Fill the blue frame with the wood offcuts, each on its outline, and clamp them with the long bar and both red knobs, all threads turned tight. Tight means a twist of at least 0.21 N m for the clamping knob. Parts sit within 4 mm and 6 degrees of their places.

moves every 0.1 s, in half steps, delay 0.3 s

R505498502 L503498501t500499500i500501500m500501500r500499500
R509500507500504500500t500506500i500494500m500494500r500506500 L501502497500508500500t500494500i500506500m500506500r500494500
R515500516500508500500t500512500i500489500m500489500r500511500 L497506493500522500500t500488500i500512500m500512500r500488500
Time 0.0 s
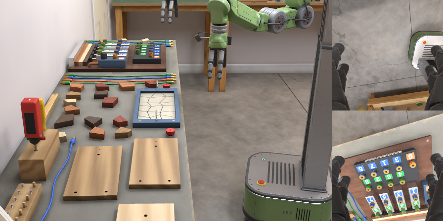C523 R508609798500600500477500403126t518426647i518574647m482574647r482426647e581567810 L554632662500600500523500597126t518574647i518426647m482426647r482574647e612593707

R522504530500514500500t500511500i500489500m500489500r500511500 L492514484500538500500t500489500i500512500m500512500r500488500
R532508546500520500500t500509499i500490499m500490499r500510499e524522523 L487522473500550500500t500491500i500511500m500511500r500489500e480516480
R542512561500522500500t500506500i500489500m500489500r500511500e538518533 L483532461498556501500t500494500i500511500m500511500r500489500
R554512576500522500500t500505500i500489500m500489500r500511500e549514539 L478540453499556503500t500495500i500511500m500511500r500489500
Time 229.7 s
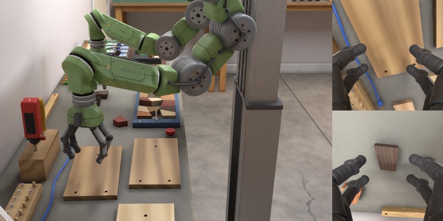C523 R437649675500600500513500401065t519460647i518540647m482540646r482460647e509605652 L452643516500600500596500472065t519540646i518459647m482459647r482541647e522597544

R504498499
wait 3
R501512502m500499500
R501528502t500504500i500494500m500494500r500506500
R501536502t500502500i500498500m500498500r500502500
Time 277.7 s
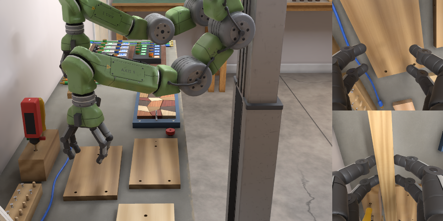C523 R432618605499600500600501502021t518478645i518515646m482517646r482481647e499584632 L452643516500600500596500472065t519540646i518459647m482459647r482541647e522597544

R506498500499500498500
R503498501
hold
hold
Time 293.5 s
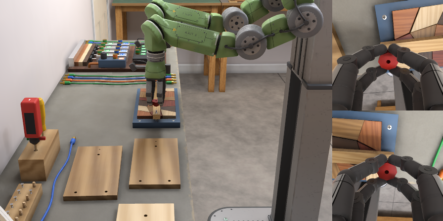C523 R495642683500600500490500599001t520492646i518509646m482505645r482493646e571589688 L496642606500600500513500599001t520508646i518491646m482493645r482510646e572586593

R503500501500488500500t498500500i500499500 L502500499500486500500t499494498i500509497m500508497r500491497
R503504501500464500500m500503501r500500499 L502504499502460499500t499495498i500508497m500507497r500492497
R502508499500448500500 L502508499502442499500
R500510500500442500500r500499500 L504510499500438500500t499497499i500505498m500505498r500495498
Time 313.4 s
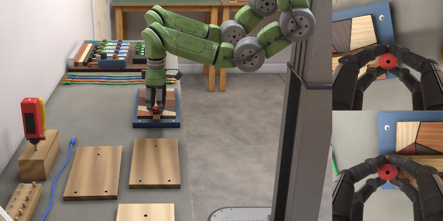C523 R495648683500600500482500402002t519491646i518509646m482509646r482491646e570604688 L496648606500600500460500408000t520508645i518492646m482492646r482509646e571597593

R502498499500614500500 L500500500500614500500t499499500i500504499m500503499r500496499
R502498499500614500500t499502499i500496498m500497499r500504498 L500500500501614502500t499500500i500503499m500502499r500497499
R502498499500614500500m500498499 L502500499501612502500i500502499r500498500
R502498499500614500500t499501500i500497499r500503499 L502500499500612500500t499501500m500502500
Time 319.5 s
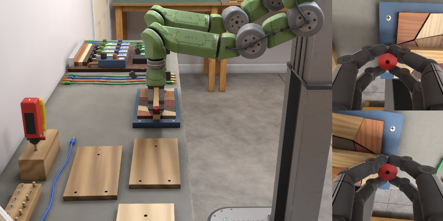C523 R495648683500600500494500600000t519492645i518508646m482509646r482491646e572588688 L496648606500600500512500599001t519508645i518491645m482491646r482509645e572586593

R502500499500614500500t500502499i500496498m500496498 L501498502500614500500t499493497
R502500499500614500500i500497499m500497499r500503499e497508499 L503498501500614500500t499494497i500510496m500511495r500489495e496520501
R502500499500614500500t499501500i500498499m500498499r500502499 L500498500500616500500t499495498i500509497m500509496r500490496
R503500501500614500500t499500500 L501498502500616500500t499496498i500508497r500491496
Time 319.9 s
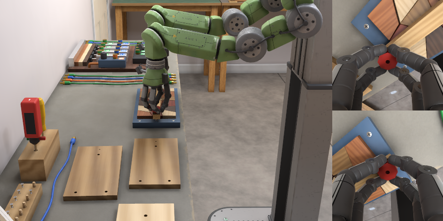C523 R495648683500600500570501572001t519492646i518509646m482509646r482491646e572592688 L496648606500600500581500558001t519507645i518491645m482492646r482508646e572589593

R503500501500614500500i500498499m500499499r500501499 L503498501500614500500i500507497m500508497r500492497
R502500499500614500500m500499500 L503498501500614500500t499497499i500506498m500507498
R502500499500614500500i500499500r500501500 L503498501499614498500m500506498r500493498
R503500501499614498500r500502500 L503498501499614498500i500505498r500494498
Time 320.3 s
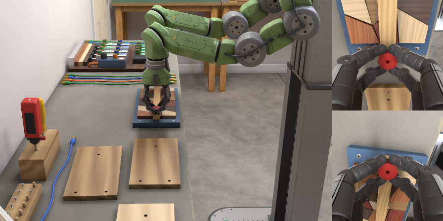C523 R495648683499600500600501495002t519491646i518509646m482510646r482490646e572594688 L496648606499600500597501477001t519508645i518491646m482492646r482509646e572592593

R501500502499614498500i500498499 L503500501500616500500t499497499i500504498m500505498r500495498
R502500499500614500500 L503500501500614500500t499498500i500503499m500504499r500496499
R502500499500612500500i500498499 L502500499500614500500t499499500i500502500m500502499r500497499
R503500501500612500500r500501499 L502500499500614500500i500502500r500498499
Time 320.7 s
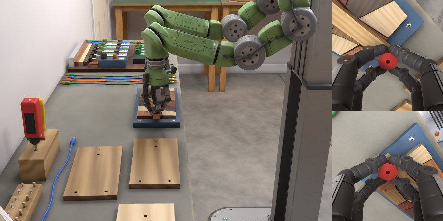C523 R495648683500600500553500415003t519491646i518510647m482510647r482491646e571598688 L496648606500600500536500407002t519508646i518491646m482491646r482509646e571595593

R503500501500614500500i500499500m500499500 L502500499500614500500t499500499m500501499
R502500499500614500500t499500500 L502500499500614500500i500502499r500498499
R502500499500614500500r500501500 L502500499498614501500t499500500i500501500
R502500499500614500500 L503500501498616501500i500502499
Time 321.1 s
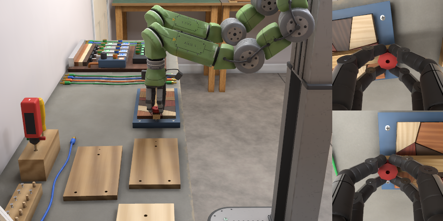C523 R495648683500600500472500404003t519491646i518510647m482510647r482491646e570601688 L496648606500600500454500411003t519509646i518490646m482490646r482509646e571598593

R503500501500614500500r500501500 L502498499500616500500t500497499i500505498m500505498r500495498
R503500501500614500500 L502500499500614500500
R502500499500614500500 L500500500500614500500t499498499i500503499m500504499r500496499
R502500499500614500500e498506501 L502498499500614500500m500503499r500497499
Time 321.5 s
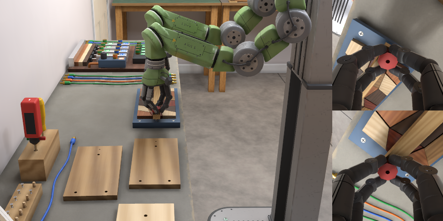C523 R495648683500600500414500449003t519491646i518510647m482510647r482491646e569604688 L496648606500600500405500467003t519509646i518490646m482491646r482510646e570600593

R503500501498612501500 L502498499500614500500t499499500
R503500501498606501500 L502500499500606500500
R502500499500566500500 L501500502500566500500t499499500i500502499m500502499r500498499
R502500499500524500500 L503500501500524500500
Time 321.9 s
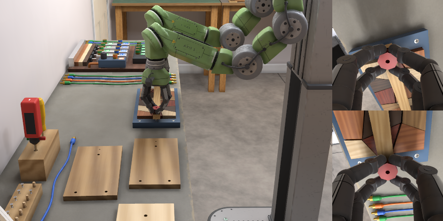C523 R495648683500600500405500531003t519491646i518510647m482510647r482491647e569606688 L496648606500600500413500550002t519509646i518490646m482491646r482509646e570603594

Lt499500500i500501500m500501500
Lr500499500
Ri500499499m500500499 L502498499500500500500
R503498501t500497501i500502500m500502500r500498500 Lt499503500i500499500m500499500r500502500
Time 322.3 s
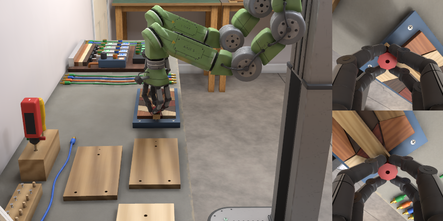C523 R495648683500600500418500557003t519491646i518510647m482510647r482491647e569607688 L496648606500600500431500573003t519509646i518490646m482490647r482510646e570604594

R503496501t500493500i500506500m500506500r500493500 L502496499t499507500i500494500m500494500r500506500
R500490500t500490500i500509500m500508500r500490500 L503490501t500510500i500491500m500491500r500509500
R500482500501492502500t500492500i500509500m500508500r500491500 L501482502500492500500t500509500i500491500m500490500r500509500
R503480501501452502500r500493500 L502480499500454500500t500506500m500493500
R504482500502410499500i500502500r500497500 L502482499500412500500t500502500i500498500m500497500r500502500
